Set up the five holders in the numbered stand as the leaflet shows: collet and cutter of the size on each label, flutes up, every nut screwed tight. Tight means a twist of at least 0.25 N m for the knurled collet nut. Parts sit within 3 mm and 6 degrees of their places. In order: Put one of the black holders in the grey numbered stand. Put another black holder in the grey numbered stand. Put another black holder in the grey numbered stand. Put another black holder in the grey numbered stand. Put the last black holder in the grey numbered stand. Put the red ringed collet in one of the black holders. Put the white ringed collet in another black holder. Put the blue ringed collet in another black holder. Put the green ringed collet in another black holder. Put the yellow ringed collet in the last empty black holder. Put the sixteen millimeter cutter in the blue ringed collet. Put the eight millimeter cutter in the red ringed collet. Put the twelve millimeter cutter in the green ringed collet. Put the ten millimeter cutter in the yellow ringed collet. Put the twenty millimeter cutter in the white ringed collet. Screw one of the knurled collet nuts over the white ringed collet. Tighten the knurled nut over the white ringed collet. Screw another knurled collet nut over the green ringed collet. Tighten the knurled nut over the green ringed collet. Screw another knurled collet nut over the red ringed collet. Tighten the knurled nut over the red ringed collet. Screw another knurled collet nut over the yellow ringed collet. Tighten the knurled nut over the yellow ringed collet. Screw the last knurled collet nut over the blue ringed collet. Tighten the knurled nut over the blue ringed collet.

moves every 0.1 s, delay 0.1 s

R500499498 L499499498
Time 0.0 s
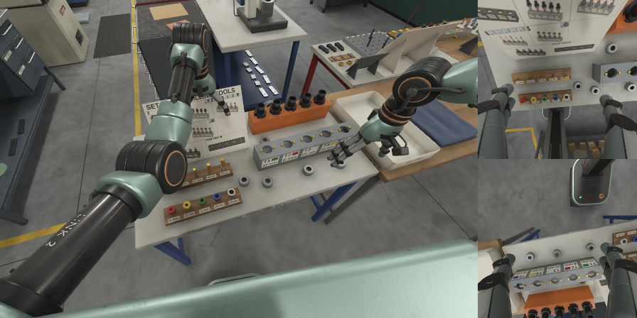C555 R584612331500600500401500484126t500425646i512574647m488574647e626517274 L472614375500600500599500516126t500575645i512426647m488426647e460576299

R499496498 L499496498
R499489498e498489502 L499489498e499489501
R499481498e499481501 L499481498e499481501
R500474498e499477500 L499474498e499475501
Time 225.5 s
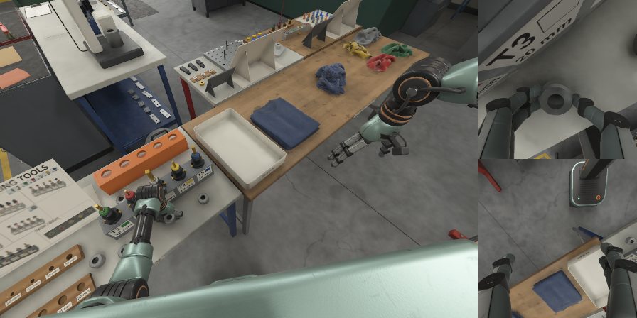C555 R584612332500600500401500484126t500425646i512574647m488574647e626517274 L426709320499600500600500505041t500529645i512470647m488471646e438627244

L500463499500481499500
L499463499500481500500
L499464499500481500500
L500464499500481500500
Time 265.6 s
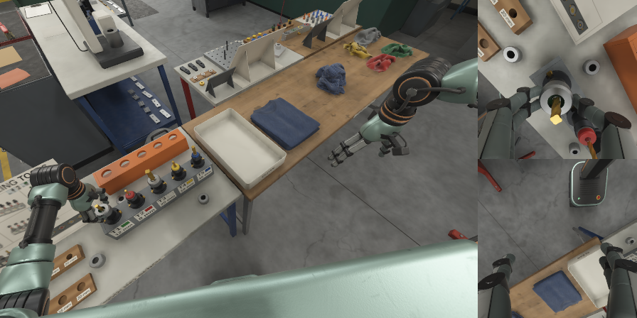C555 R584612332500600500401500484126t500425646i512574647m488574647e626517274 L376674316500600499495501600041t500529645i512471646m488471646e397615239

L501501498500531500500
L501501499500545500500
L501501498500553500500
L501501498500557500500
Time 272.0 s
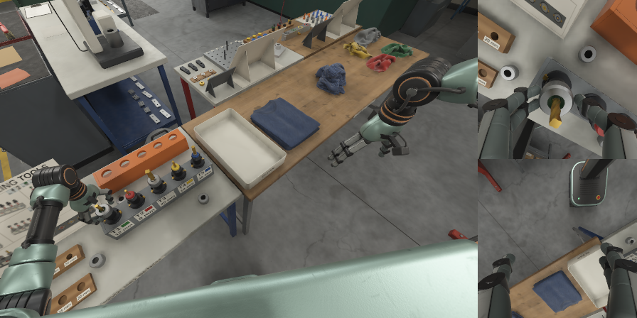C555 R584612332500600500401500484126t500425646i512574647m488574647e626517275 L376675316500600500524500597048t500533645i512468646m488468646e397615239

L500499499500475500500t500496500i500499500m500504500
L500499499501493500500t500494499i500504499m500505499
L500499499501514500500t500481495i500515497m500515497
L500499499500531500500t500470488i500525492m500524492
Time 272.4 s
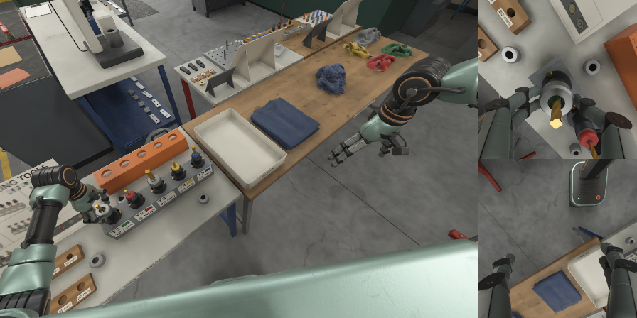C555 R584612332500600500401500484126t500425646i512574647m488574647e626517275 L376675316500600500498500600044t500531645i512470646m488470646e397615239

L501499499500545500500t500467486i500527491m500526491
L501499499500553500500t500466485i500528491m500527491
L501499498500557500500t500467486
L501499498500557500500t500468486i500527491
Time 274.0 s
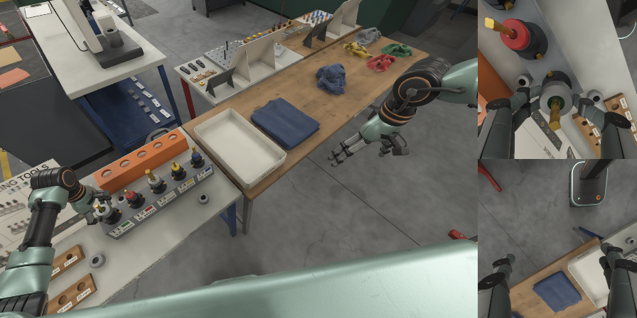C555 R584612332500600500401500484126t500425646i512574647m488574647e626517274 L376676315500600501503501400040t500529645i512471646m488471646e397615238

L500499499499558500500i500525492
L500499499500558500500
L500499499500558500500
L500499499500557500500
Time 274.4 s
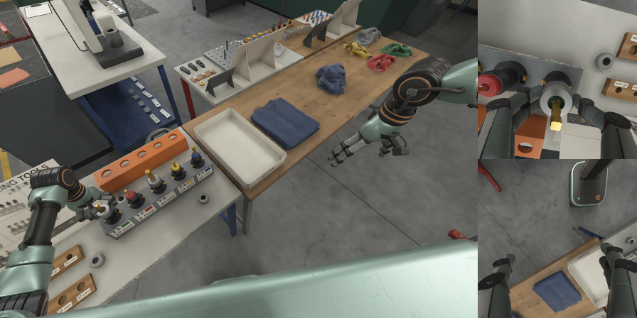C555 R584612332500600500401500484126t500425646i512574647m488574647e626517274 L375676315501600500428501431040t500529645i512471646m488471646e397615238

L500499499500557500500
L500499499500557500500
L500499499500557501500
L501499499500557501500
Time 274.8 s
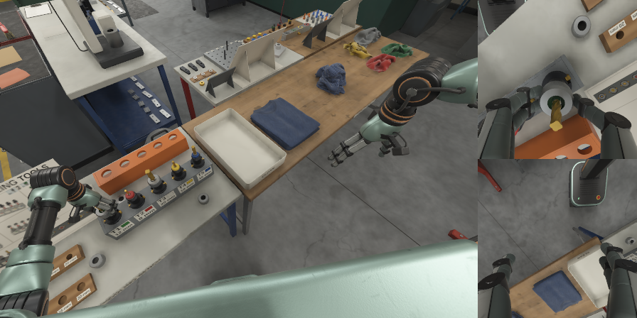C555 R584612332500600500401500484126t500425646i512574647m488574647e626517274 L375676316501600500400501505040t500529645i512471646m488471646e397615239

L501499499500558500500
L501499499500557500500t500477492i500519495m500519495
L501499499500551500500t500492498i500507499m500507499
L501499499500541500500t500501500i500499500m500499500
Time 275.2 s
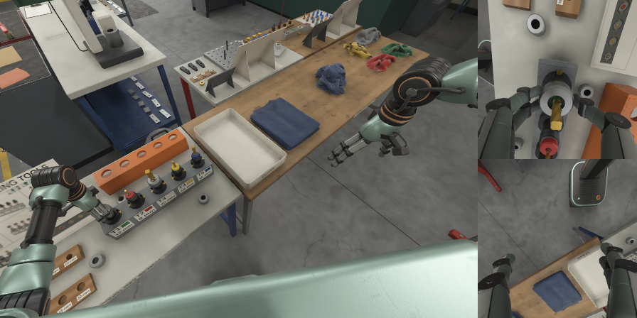C555 R584612332500600500401500484126t500425646i512574647m488574647e626517274 L376676316500600499441501581041t500530645i512471646m488471646e397615239

L500499499500525500500t500502500i500498500m500498500
Lt500502500i500497500m500496500
Li500497500
Lt500501500
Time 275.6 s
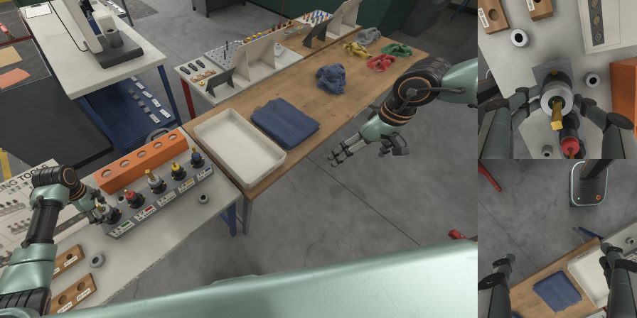C555 R584612332500600500401500484126t500425646i512574647m488574647e626517275 L376676316500600499460501592047t500533645i512468646m488468646e397615240

L500499499501497500500
L500499499501484500500
L500499499500469500500t500501500m500499500
L500499498500455500500t500502500
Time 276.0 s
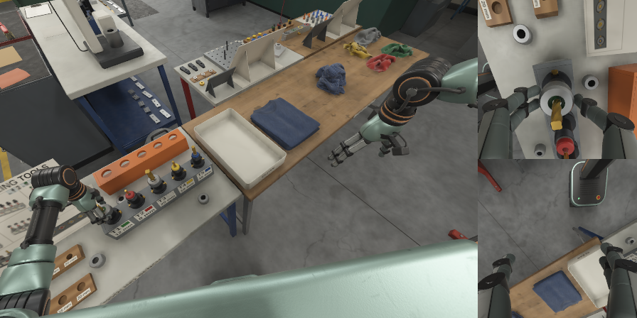C555 R584612332500600500401500484126t500425646i512574647m488574647e626517275 L376676316500600500441500580049t500533645i512467646m488467646e397615239

L499499498500448500500i500499500
L499499498500443500500
L499499498500442500500
L500499498500442500500
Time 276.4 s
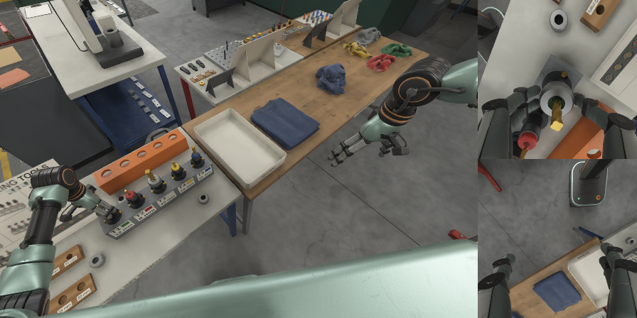C555 R584612332500600500401500484126t500425646i512574647m488574647e626517275 L375676316500600500403500526051t500535645i512466646m488467646e397615239

L500500498500442500500
L500500498500443500500
L501499498500443500500
L501499498500443500500
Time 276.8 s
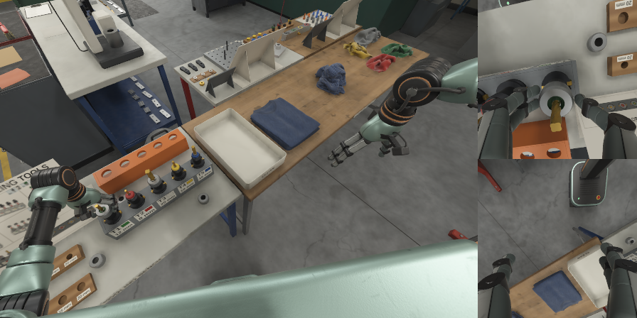C555 R584612332500600500401500484126t500425646i512574647m488574647e626517275 L375676315500600500415500447051t500535645i512466646m488467646e397615239

L501499498500442500500
L500499499500443500500
L501499499500443500500
L501499499500442500500
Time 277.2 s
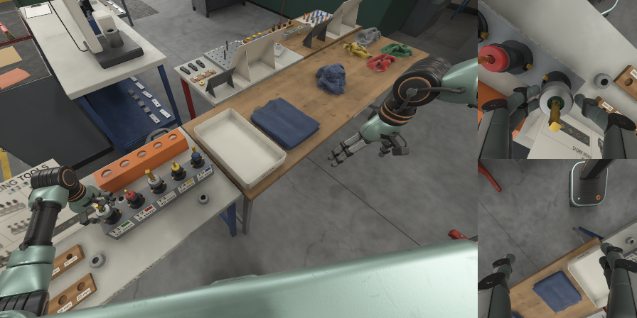C555 R584612332500600500401500484126t500425646i512574647m488574647e626517275 L376676315500600500492500400051t500535645i512466646m488467646e397615239

L501499499501442500500
L501499499501442500500
L501499499500443500500
L501499500500443500500
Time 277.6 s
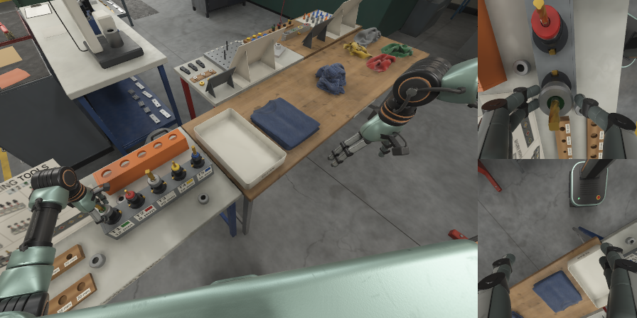C555 R584612332500600500401500484126t500425646i512574647m488574647e626517275 L376676315500600500560500420051t500535645i512466646m488467646e397615238

L500499500500442500500
L500500500500443500500
L500499500500443500500
L500499500500442500500
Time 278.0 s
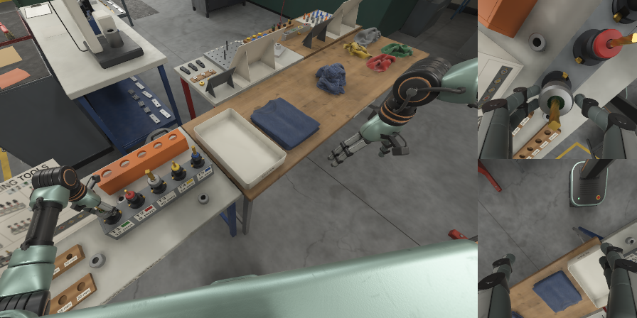C555 R584612332500600500401500484126t500425646i512574647m488574647e626517275 L376676316500600500600500490051t500535645i512466646m488466646e397615239

L500499499500443500500
L500500499500442500500
L500499500500443501500
L499499500500442501500
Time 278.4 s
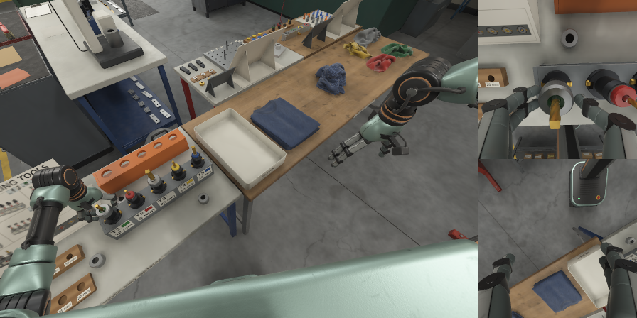C555 R584612332500600500401500484126t500425646i512574647m488574647e626517275 L376676316500600500575500566051t500535645i512466646m488466646e397615239

L499499500501443500500t500497500i500504500m500504500
L499499499501451500500t500496500i500505500m500505500
L499499498500459500500
L500499499500475500500t500496500i500499500m500499500
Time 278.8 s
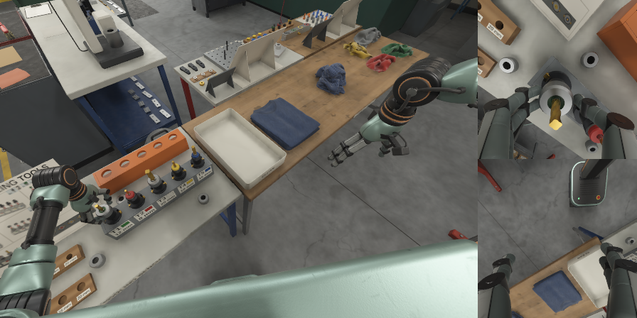C555 R584612332500600500401500484126t500425646i512574647m488574647e626517275 L376676316500600500510500600046t500532645i512469646m488469646e397615239

L500499500500492500500t500495500i500504500m500504500
L500499499500514500500t500482496i500514497m500515497
L500499499500531500500t500471489i500525493m500525493
L501500499500545500500t500467486i500528491m500527491
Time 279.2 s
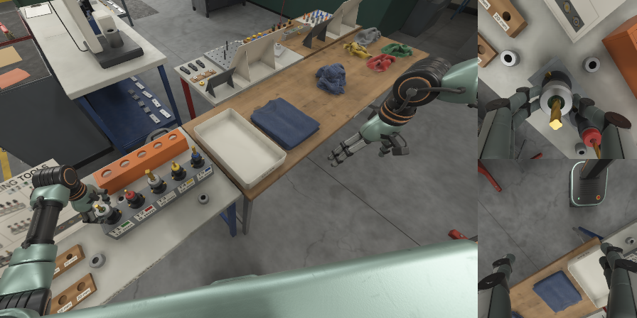C555 R584612332500600500401500484126t500425646i512574647m488574647e626517275 L376676316500600500509500600042t500530645i512470646m488471647e397615239

L501500499500554500500t500467486i500528491m500528491
L501499498500557500500t500469487i500527491m500527491
L501499498500557500500t500470488i500526492m500526492
L500499498500558500500t500471489i500525492m500525492
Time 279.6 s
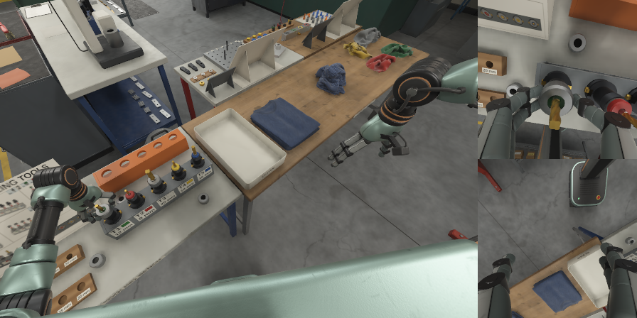C555 R584612332500600500401500484126t500425646i512574647m488574647e626517275 L376676316499600500574501567040t500529645i512471646m488471646e398615239

L500499498500558500500
L500499498500558499500t500472489m500524492
L500499498500558499500
L500499498500558500500
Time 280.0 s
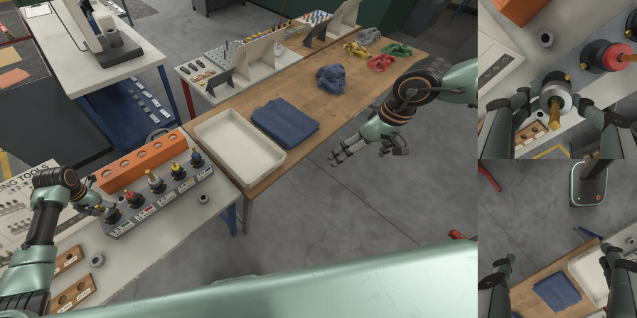C555 R584612332500600500401500484126t500425646i512574647m488574647e626517275 L376676315500600500600500490041t500529645i512471646m488471646e397615239

L500499498501557500500
L500499498500558500500
L500499498500558500500
L500499499500557500500
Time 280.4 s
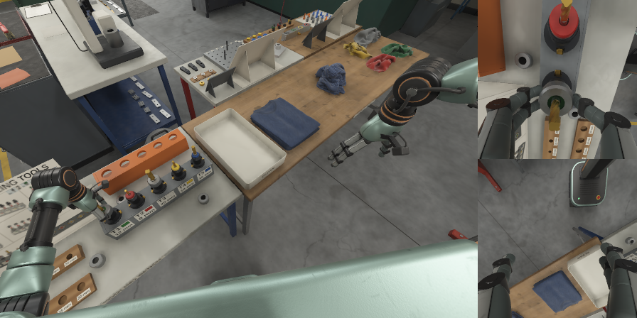C555 R584612332500600500401500484126t500425646i512574647m488574647e626517275 L376676315500600500560501420041t500529645i512471646m488471646e397615238

L500499499500557500500
L500499499499557500500
L500499499499557500500
L500499499500557500500
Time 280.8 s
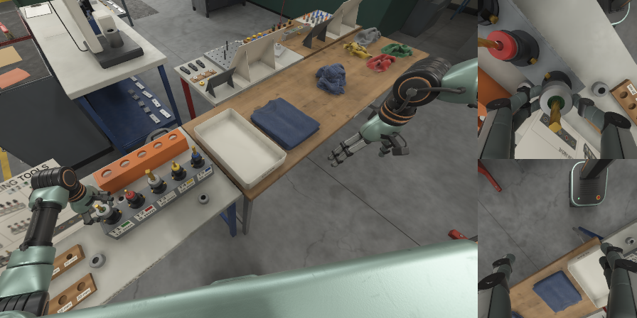C555 R584612332500600500401500484126t500425646i512574647m488574647e626517275 L376676315500600500482500402041t500529645i512471646m488471646e397615238

L500499499500557500500i500524493m500524493
L500499499500556500500
L500499499499556500500
L500499499500557500500
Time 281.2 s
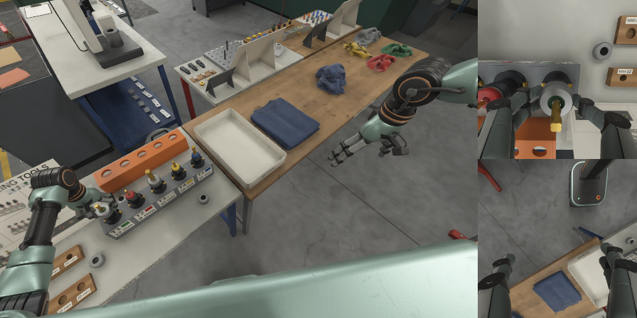C555 R584612332500600500401500484126t500425646i512574647m488574647e626517274 L375676315500600500416500446041t500529645i512471646m488471646e397615238

L500499499500558500500
L500499499500558500500
L501499499500557501500
L501499499500557501500
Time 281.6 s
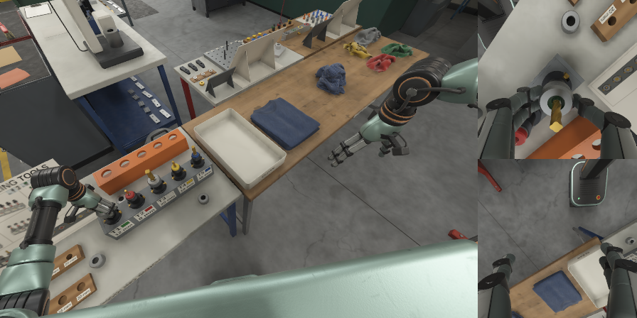C555 R584612332500600500401500484126t500425646i512574647m488574647e626517274 L375676316500600500403501526041t500529645i512471646m488471646e397615239

L501499499500556500500t500479493i500518495m500518495
L501499499500551500500t500492498i500506499m500506499
L500499499500541500500t500501500i500499500m500499500
L500499499500525500500t500502500i500498500m500498500
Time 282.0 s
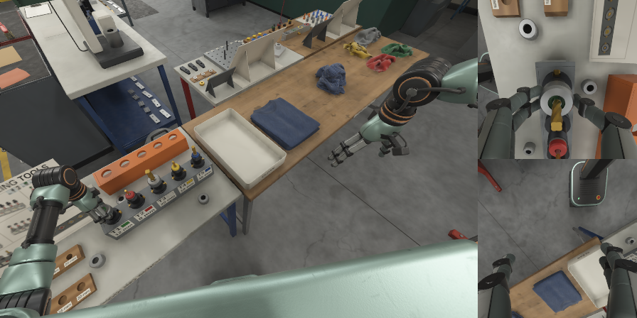C555 R584612332500600500401500484126t500425646i512574647m488574647e626517274 L376676316500600499452501588043t500531645i512470647m488471647e397615239

Lt500502500i500497500m500497500
Lt500502500i500497500m500497500
Lm500497500
L500499499501497500500m500498500
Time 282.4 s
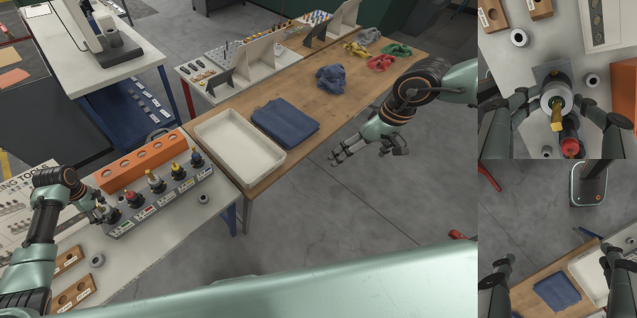C555 R584612332500600500401500484126t500425646i512574647m488574647e626517275 L376676316500600499460501592048t500533645i512467647m488468647e397615240

L500499499501484500500t500501500
L500499499500469500500t500501500
L499499498500456500500
L499499498500447500500t500501500
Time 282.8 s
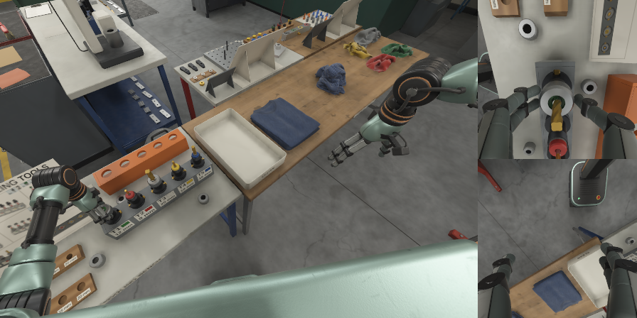C555 R584612332500600500401500484126t500425646i512574647m488574647e626517275 L376676316500600500435500576050t500534645i512467647m488467647e397615239

L499499498500444500500
L500500498500442500500
L500500498500442500500
L500499498500443500500
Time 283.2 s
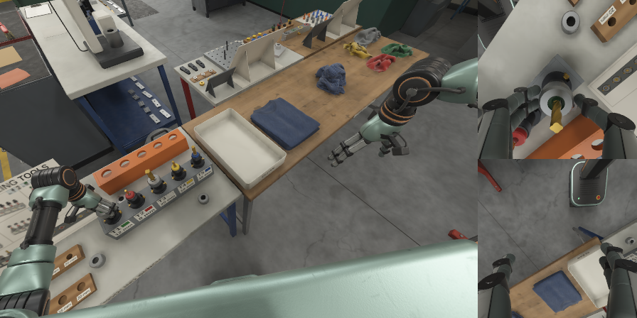C555 R584612332500600500401500484126t500425646i512574647m488574647e626517275 L375676315500600500400500505051t500535645i512467647m488467647e397615239

L500499498500442500500
L501499498500443500500
L501499498500442500500
L501499498500442500500
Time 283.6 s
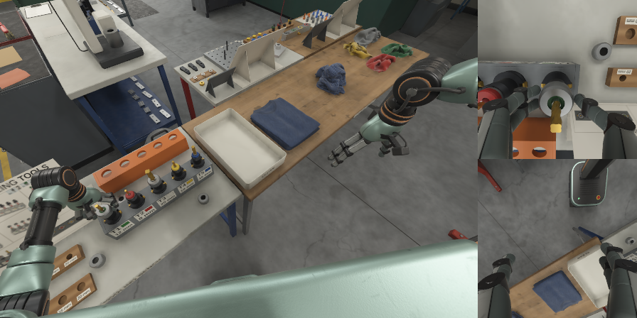C555 R584612332500600500401500484126t500425646i512574647m488574647e626517275 L375676315500600500428500430051t500535645i512467647m488467647e397615239

L501499499500443500500
L501499499500443500500
L501499499501443500500
L501500499501442500500
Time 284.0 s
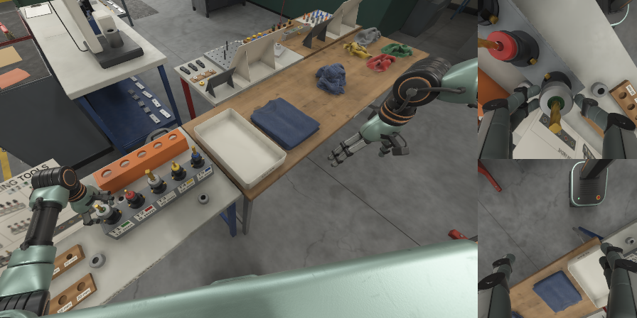C555 R584612332500600500401500484126t500425646i512574647m488574647e626517275 L376676315500600500503500400051t500535645i512467647m488467647e397615239

L500500499500442500500
L500499499500444500500
L501499500500443500500
L501499500500442500500
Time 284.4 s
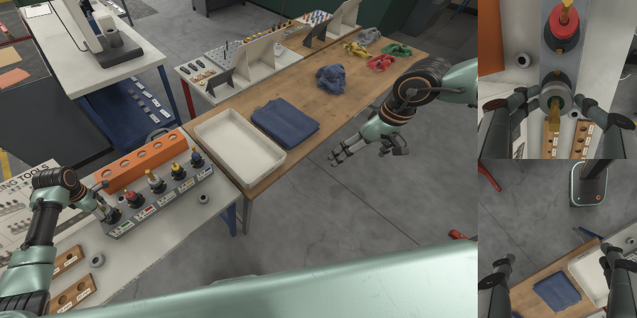C555 R584612332500600500401500484126t500425646i512574647m488574647e626517275 L376676315500600500575500434051t500535645i512467647m488467647e397615238

L501499500500443500500
L500499499500442500500
L500499499501443500500
L499499500501442500500
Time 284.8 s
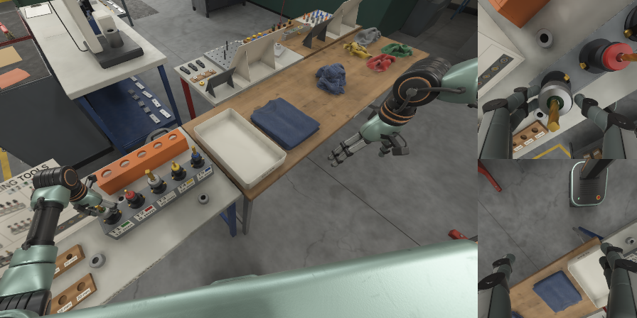C555 R584612332500600500401500484126t500425646i512574647m488574647e626517275 L376676316500600500599500511051t500535645i512467647m488466647e398615239

L499499500500443500500
L499499500500443500500
L500500499500443500500
L500500499500443500500t500496501i500504500m500504500
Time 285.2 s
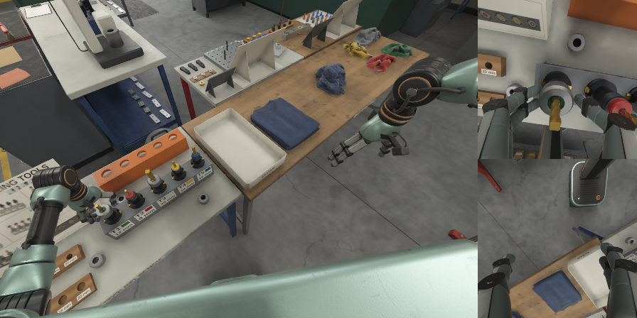C555 R584612332500600500401500484126t500425646i512574647m488574647e626517275 L376676316500600500559500581051t500535645i512467647m488466647e397615239

L499499499500451500500i500505500m500505500
L499499499500458500500t500496500i500505500m500505500
L499499499500476500500t500495500i500499500m500505500
L500499499500493500500t500487497i500509498m500509498
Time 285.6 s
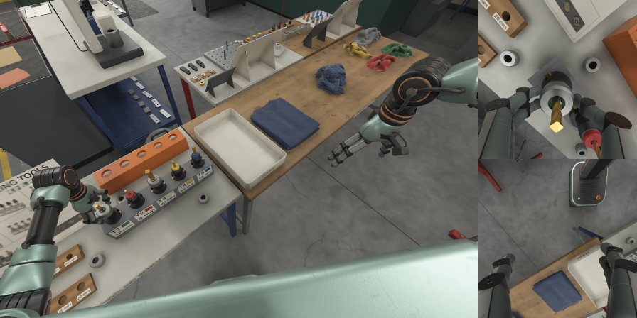C555 R584612332500600500401500484126t500425646i512574647m488574647e626517275 L376676316500600500498500600045t500532646i512470647m488470647e397615239

L501499499500514500500t500474491i500519495m500519495
L501499499500531500500t500465485i500528491m500527491
L501499499500544500500t500468486i500525492m500525491
L501499498500550500500t500469487i500526492m500526492
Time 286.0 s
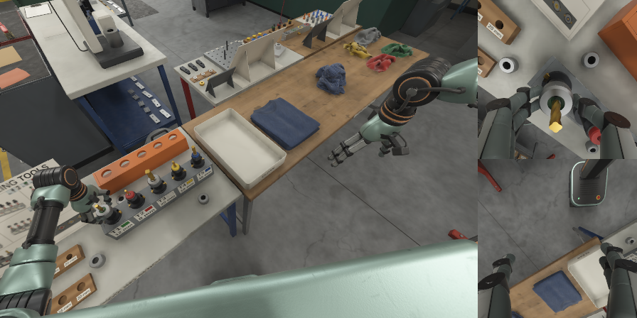C555 R584612332500600500401500484126t500425646i512574647m488574647e626517274 L376676316500600500533500595041t500529645i512471646m488471646e398615239

L501498498500554500500t500470488i500524492m500525492
L501499498500555500500t500471489i500524493m500524493
L501499498501555500500t500472489i500523493m500523493
L501498498501554500500
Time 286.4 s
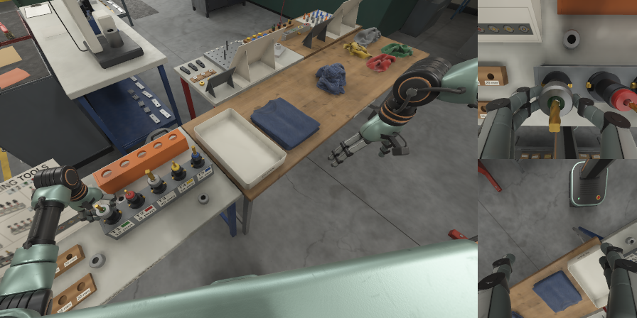C555 R584612332500600500401500484126t500425646i512574647m488574647e626517274 L376676316499600500584501554041t500529645i512471646m488471646e398616239

L500499498500556500500
L500499498500555500500t500473490
L500498498500554500500
L500499498500555500500
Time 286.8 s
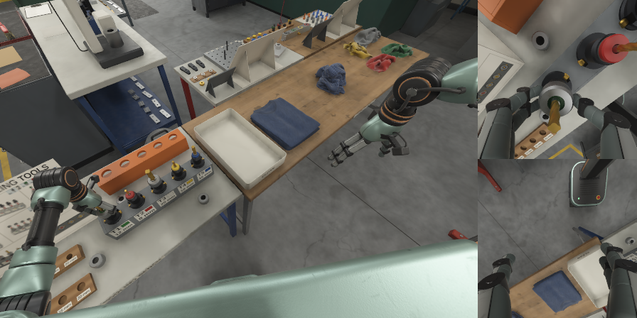C555 R584612332500600500401500484126t500425646i512574647m488574647e626517274 L376677315499600501597501478041t500529645i512471646m488471646e398615238

L500499498500554499500
L500498498500554499500
L500499498500555500500
L500499498500554500500
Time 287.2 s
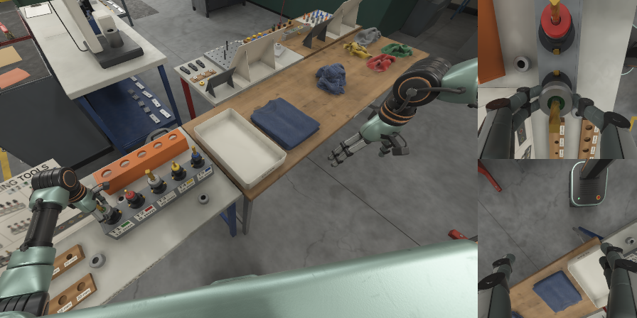C555 R584612332500600500401500484126t500425646i512574647m488574647e626517274 L376677315500600501553500415041t500529645i512471646m488471646e397615238

L500498499500554500500
L500499499499554500500
L500499499500554500500
L500499499500554500500
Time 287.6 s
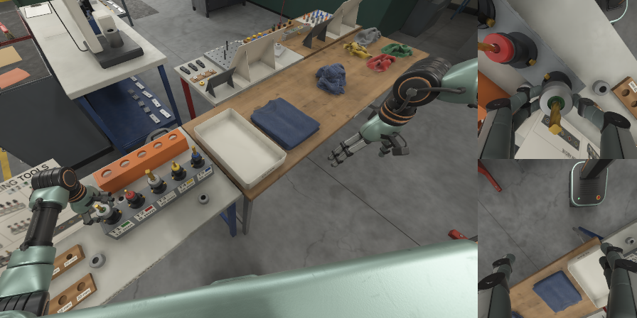C555 R584612332500600500401500484126t500425646i512574647m488574647e626517274 L376677315500600500478500403041t500529645i512471646m488471646e397615238

L500499499500554500500
L500499499500555500500
L500499499500554500500
L500498499500555501500
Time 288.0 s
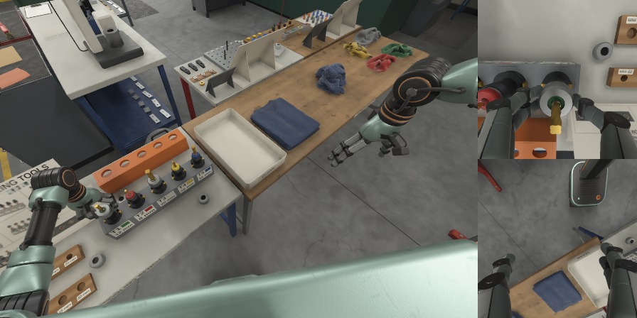C555 R584612332500600500401500484126t500425646i512574647m488574647e626517274 L375677315501600500415501447041t500529645i512471646m488471646e397615238

L500498499500554501500
L500499499500554500500
L501499499500548500500
L501498499500542500500
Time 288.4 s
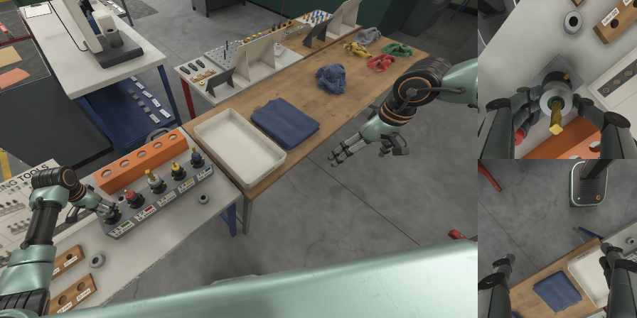C555 R584612332500600500401500484126t500425646i512574647m488574647e626517274 L375677316500600500404501527041t500529645i512471646m488471646e397615239

L501499499500537501500
L501499499500532501500
L501498499500527500500
L500499499500520500500
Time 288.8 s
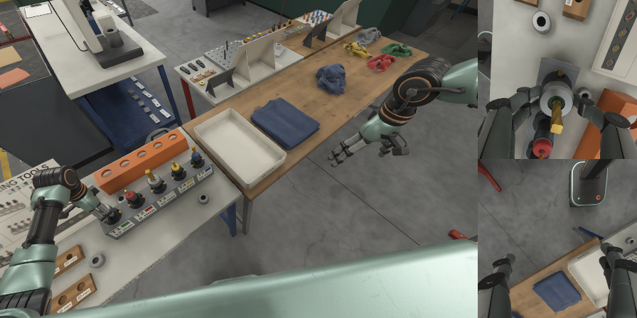C555 R584612332500600500401500484126t500425646i512574647m488574647e626517274 L376677316500600499424500565041t500529645i512471646m488471646e398615239

L500499499500512500500
hold
Li500522494m500521494
hold
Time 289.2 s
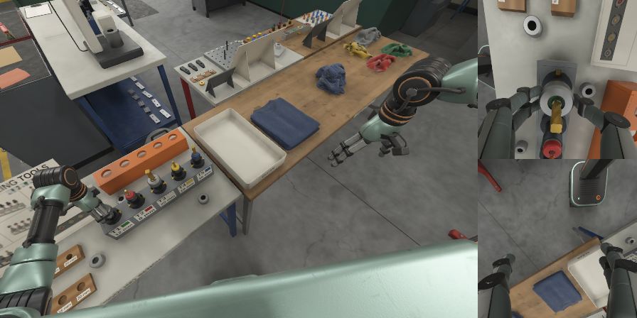C555 R584612332500600500401500484126t500425646i512574647m488574647e626517274 L375677316500600499433501574040t500529645i512471646m488472646e398615240

Lt500480494i500516496m500516496
L500498498t500493499i500506499m500506499
Lt500501500i500499500m500499500
Lt500502500i500498500m500498500
Lt500502500i500497500m500497500
Lt500503500i500496500m500496500
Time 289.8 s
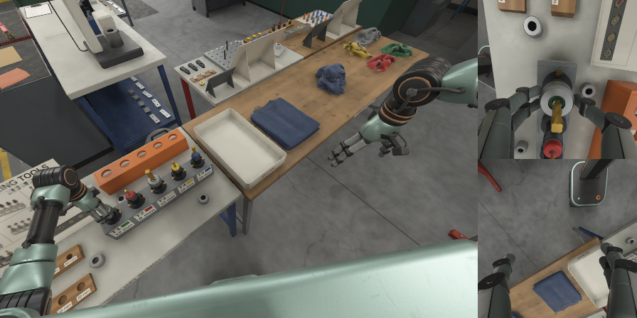C555 R584612332500600500401500484126t500425646i512574647m488574647e626517274 L375677316500600499433501575046t500532646i512469647m488469647e398615239

Lt500504500m500496500
hold
hold
hold
hold
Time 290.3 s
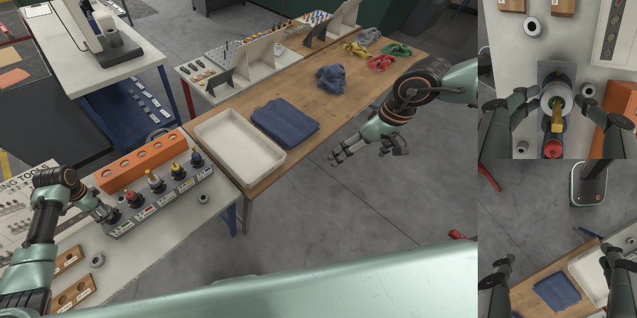C555 R584612332500600500401500484126t500425646i512574647m488574647e626517275 L375676316500600499434501575053t500536646i512466647m488465647e398615239

hold
L500498499
hold
L500497499t500502500i500497500m500498500
L500491499
L500482499501498500500i500498500m500498500
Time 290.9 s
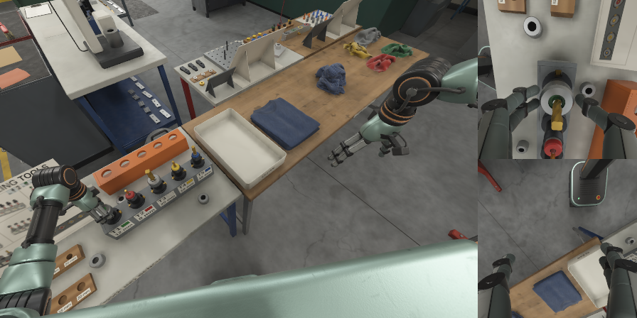C555 R584612332500600500401500484126t500425646i512574647m488574647e626517275 L376676316500600499434501575055t500537646i512465647m488465647e397615239

L499475496501488500500
L497473491500477500500
L494483482500466500500
L491496473500458500500
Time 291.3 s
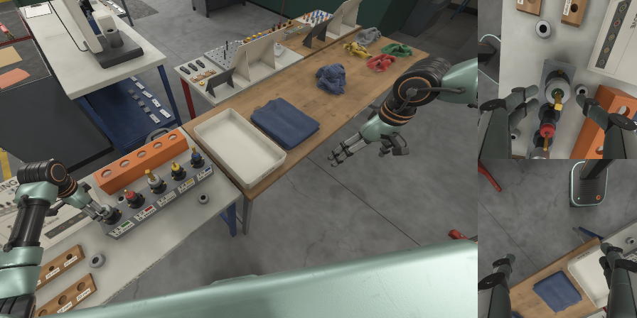C555 R584612332500600500401500484126t500425646i512574647m488574647e626517274 L375666314499600500418500558057t500538646i512463647m488464647e393613237

L489507467500453499500
L488511465500450499500
L488512464500449499500
L489513464500448500500
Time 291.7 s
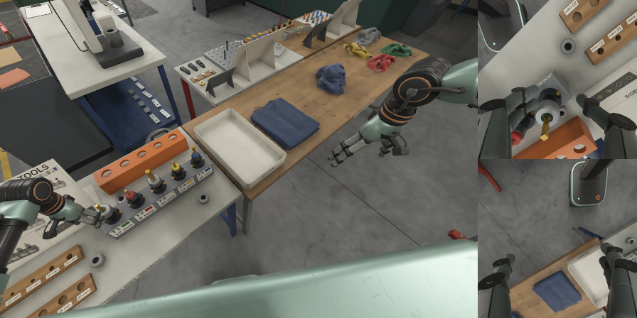C555 R584612332500600500401500484126t500425646i512574647m488574647e626517275 L370670299500600500401500485057t500538646i512463647m488464647e383604221

L489515465500448500500
L490517468500449500500
L491521471500450500500
L492526473500448500500
